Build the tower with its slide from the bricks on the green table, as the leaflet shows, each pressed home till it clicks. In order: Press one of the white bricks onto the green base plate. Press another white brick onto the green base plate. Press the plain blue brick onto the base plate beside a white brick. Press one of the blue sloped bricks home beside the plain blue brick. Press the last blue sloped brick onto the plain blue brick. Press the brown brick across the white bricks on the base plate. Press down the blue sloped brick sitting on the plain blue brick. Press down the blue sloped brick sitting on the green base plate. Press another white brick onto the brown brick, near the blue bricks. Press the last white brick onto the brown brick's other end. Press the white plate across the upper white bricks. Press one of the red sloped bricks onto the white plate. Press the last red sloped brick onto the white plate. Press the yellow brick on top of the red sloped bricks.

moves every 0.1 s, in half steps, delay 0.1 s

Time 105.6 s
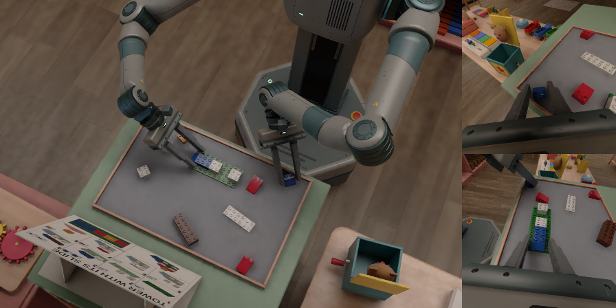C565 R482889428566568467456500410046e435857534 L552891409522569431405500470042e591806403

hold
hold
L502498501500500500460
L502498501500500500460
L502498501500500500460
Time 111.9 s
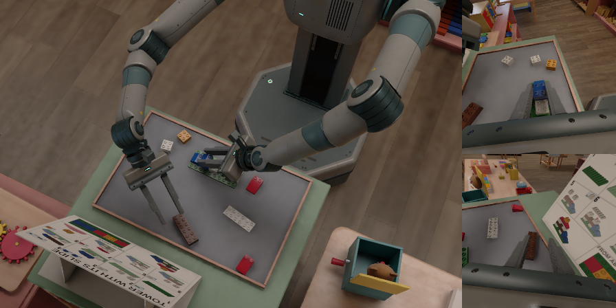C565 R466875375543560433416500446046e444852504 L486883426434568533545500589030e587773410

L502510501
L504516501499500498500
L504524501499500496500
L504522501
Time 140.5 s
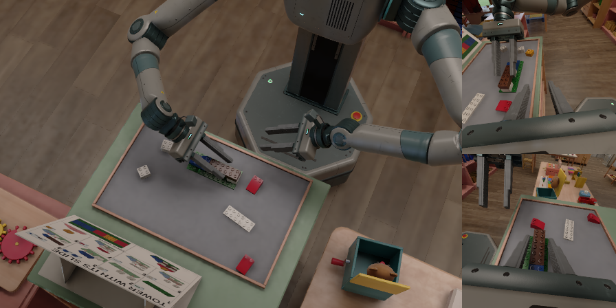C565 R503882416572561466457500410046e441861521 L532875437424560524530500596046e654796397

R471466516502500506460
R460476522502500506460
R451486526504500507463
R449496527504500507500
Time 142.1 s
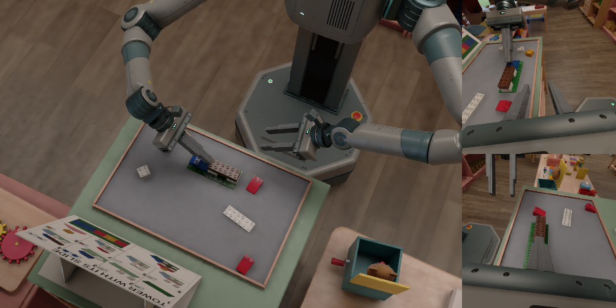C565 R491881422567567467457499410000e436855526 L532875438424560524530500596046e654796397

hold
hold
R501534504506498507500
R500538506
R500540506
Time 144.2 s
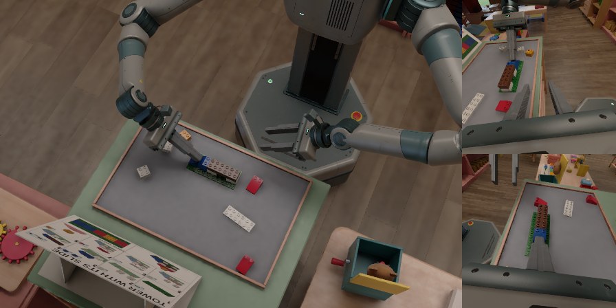C565 R483885426567567468457500410000e435856531 L532875437424560524530500596046e654795397

R502532506505500505500
hold
hold
hold
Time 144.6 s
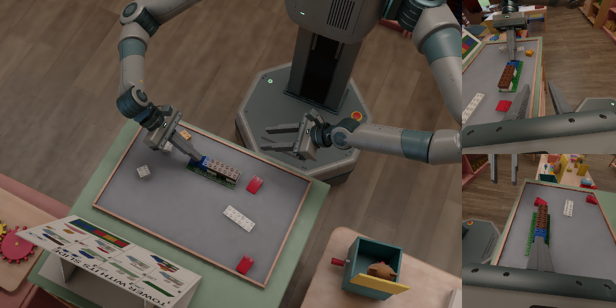C565 R483885426567567468457500410000e435855531 L532875438424560524530500596046e654796397

R501516504505500503500
R501502504502500501500 L498498501
R502490501 L490494501
R502482501500500500500 L478488502
R502480501 L452484505
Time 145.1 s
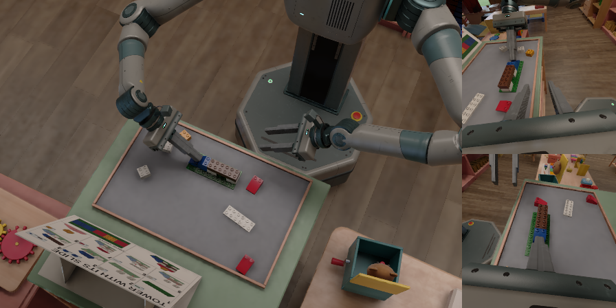C565 R483885426567567468457501410000e435855531 L530875437424560524530500596046e653795396

R501482502 L423486505e420498489
R492490500498504501500 L394492507e389506490
R479494493500508500500 L373498505e369508494
R456492485500514500500 L360504506e356508499
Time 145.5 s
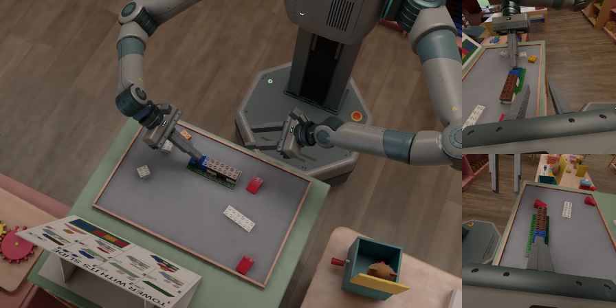C565 R483883425567567467456500410000e435855531 L518873438424560524530500595046e643795395

R435488477500522500500 L357506508e352504507
R410484469501530502500 L355510508e351506515
R392484464501538502500 L357514507e353506523
R380482459501542502500e488482508 L357516507e352502534
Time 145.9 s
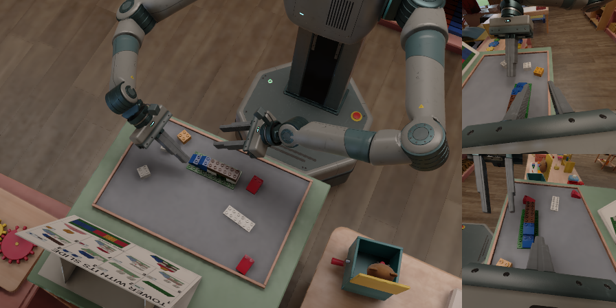C565 R472881422562567460445500416000e433852532 L495875439424560524530499595046e620795396

R373480457501544502500 L359518507e350492545
R373480457501546502500 L362522506
R373478455501546502540 L370522504
R380478459501542502540 L388522503
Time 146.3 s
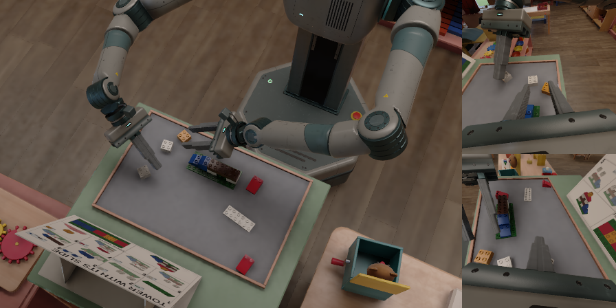C565 R448878413549568445425501434016e431849533 L469879440424560525530499595046e590793405

R388480463499540502530 L411522502
R406482469499534502500 L438520501
R424486474501528502500 L463518500
R445490480501520502500
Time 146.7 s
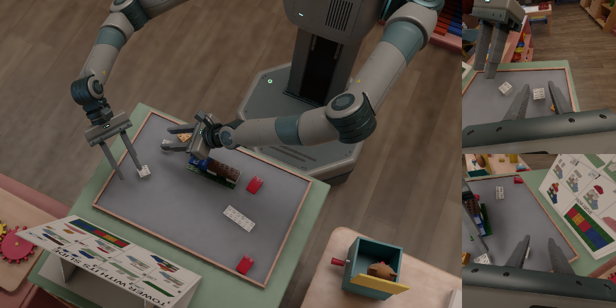C565 R433876408538568437414500449046e430846532 L457882440424560524530499595046e578791411

R465492487500514500500
R481496493 L501500502
hold
hold
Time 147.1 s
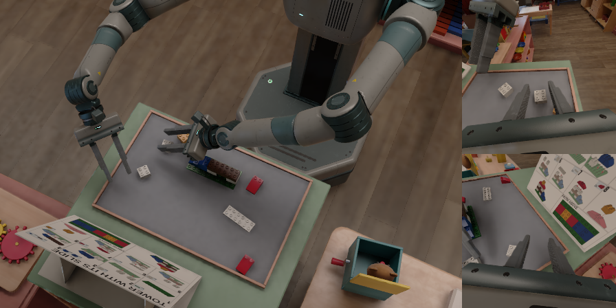C565 R427875406533568434410501455046e430845530 L455883440424560524530499596046e575793413

hold
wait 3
R504496501 L506498500
hold
R504496501 L506498500
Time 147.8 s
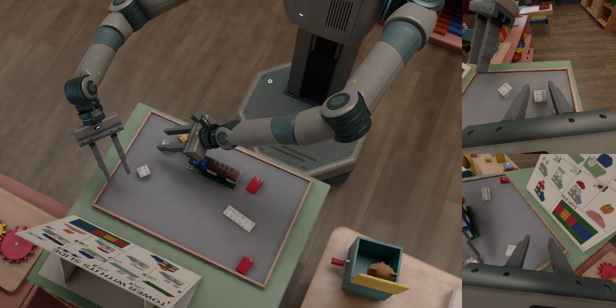C565 R427875406533568434410500456046e430845530 L455883440424560524530500596046e576793412

hold
hold
hold
L504506501
L504514501
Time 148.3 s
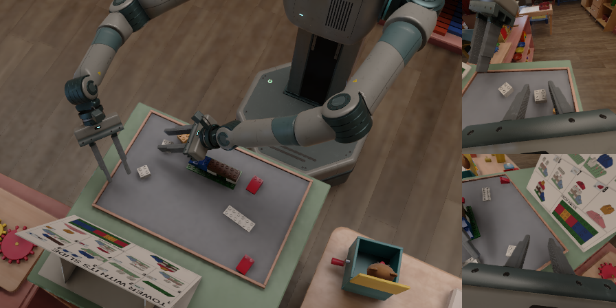C565 R427875406533568434410500456046e430845530 L456884440424560524530500596046e576793412

L504524501
L502530501
L502530501
L502524501
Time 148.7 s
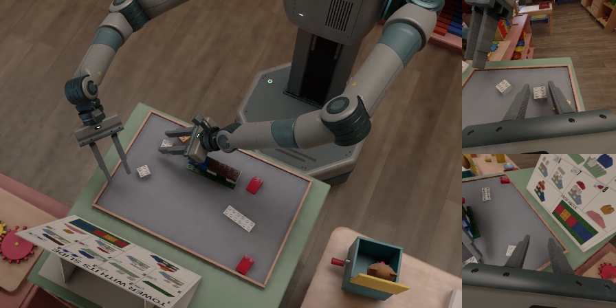C565 R427875406533568434410500456046e430845530 L456888440424560524530500596046e576797412

L503518503
hold
hold
L502500501
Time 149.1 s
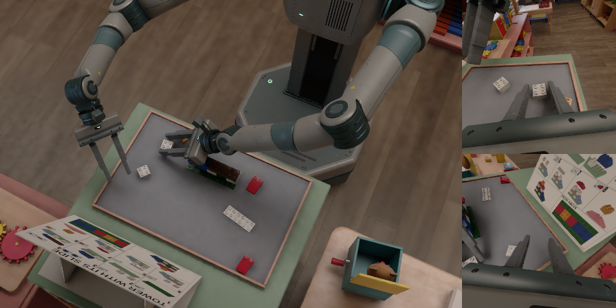C565 R427875406533568434410500456046e430845530 L456891440424560524530500596046e576800412

hold
L503500503500500500460
L505498503500500500460
L505498503498500501463
hold
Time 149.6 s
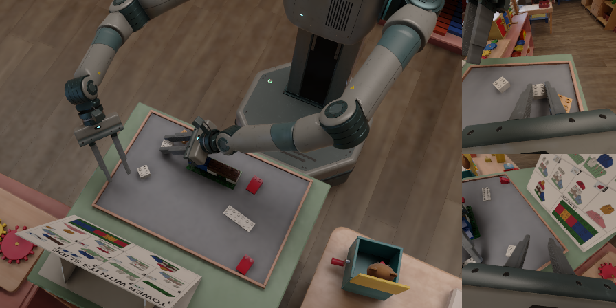C565 R427875406533568434410500456046e430845530 L456891440424560524530500596030e575800412

hold
hold
hold
R512502507 L504488501
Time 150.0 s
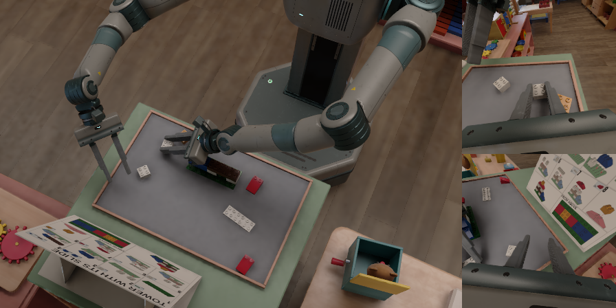C565 R427875406533568434410500456046e430845530 L456891440424560523530500596030e576801411

R525508514 L508478500
R545520527 L523458492500502500500
R560530537 L541444484500504500500
R568532541 L566436469500508500500e531406491
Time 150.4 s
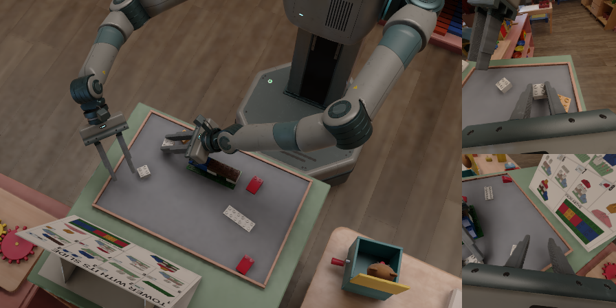C565 R432878409532568434410500456046e429847535 L458886438424560524530501595030e578795411

R567532539 L590438460502512499500e541398490
R555524532 L609448450502514499500e551400490
R540518522500500500500 L616460446502514499500e554408493
R523510514 L614470447500514500500e552426493
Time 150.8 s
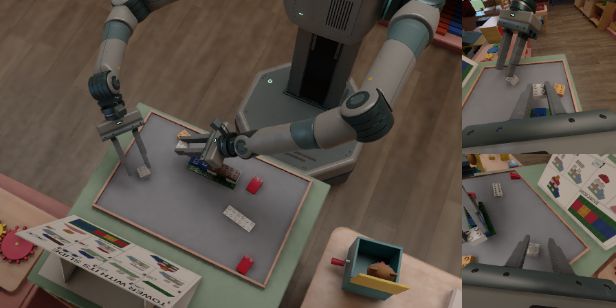C565 R441883414532568434410500456046e430849543 L473877431425560529536500593030e588780408

R512502507 L606480449500514500500e548442495
L593492455499512498500e541464492
L575502464e537484490
L554510476500506500500e528504488
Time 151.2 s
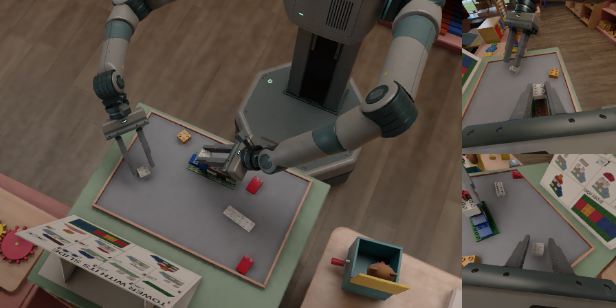C565 R442883415532568434410500456046e430849544 L487875424427560533542500591030e595773406

L534514486500504500500e520514488
Le508516491
L508504498
hold
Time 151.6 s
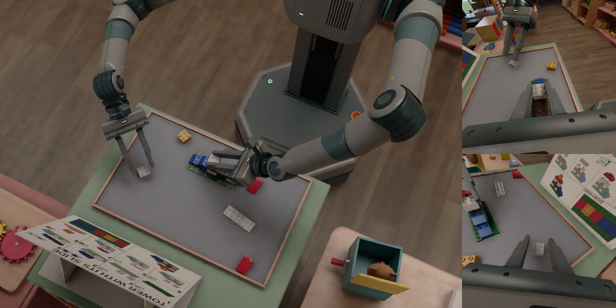C565 R442884415532568434410500456046e430849544 L492877421428560535544500590030e599774404

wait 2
L502500501
L502502501
L502504501
L502504501
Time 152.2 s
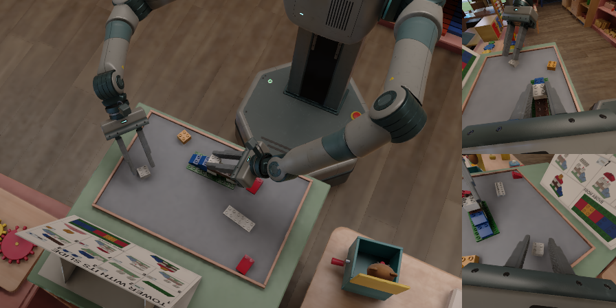C565 R442884415532568434410500456046e430849544 L492878421428560535544500590030e600775404

L502506501
L502506501
L502508501
L502510501
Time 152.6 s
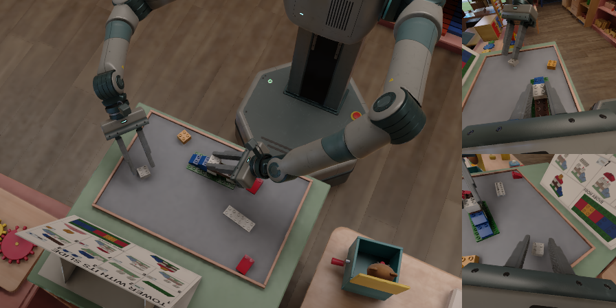C565 R442883415532568434410500456046e430849544 L492879421428560535544500590030e600776404

L504520501499500496500
L504528501
L504530501
hold
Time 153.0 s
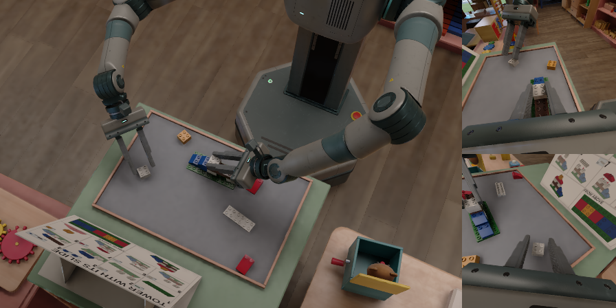C565 R443883415532568434410500456046e430849543 L492879421428559535544500590030e599777404

hold
hold
hold
L504516501
L502502501498500499500
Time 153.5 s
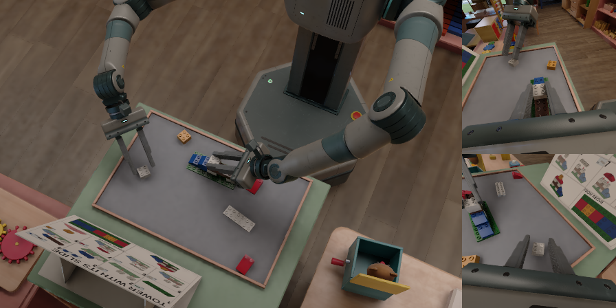C565 R443883415532568434410500456046e430849543 L492879421428559536544500590030e599777404

L502496501
L502494501
L502492501
hold
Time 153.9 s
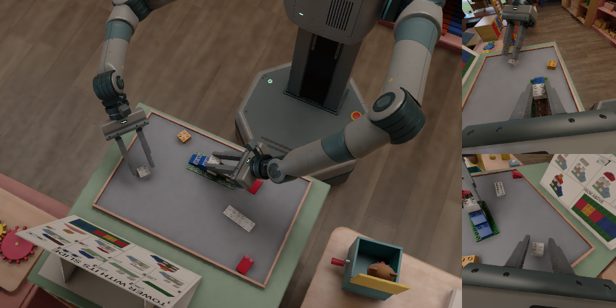C565 R442884415532568434410500456046e430849543 L492878421428560535544500590030e599776404

hold
R502498501
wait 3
L501498502
L501500502
L501502502
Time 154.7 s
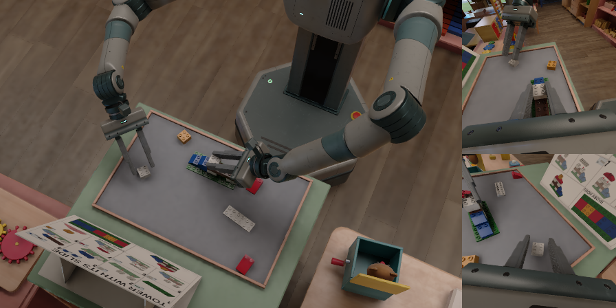C565 R442884415532568434410500456046e430849544 L492878421428560535544500590030e600775404

L502504501
L502506501
L502508501
L502510501
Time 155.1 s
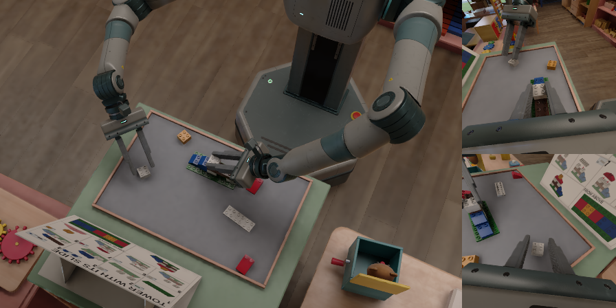C565 R442884415532568434410500456046e430849544 L492879421428560535544500590030e599776404

L504518501499498498500
L504524499498498494500
L504522499
hold
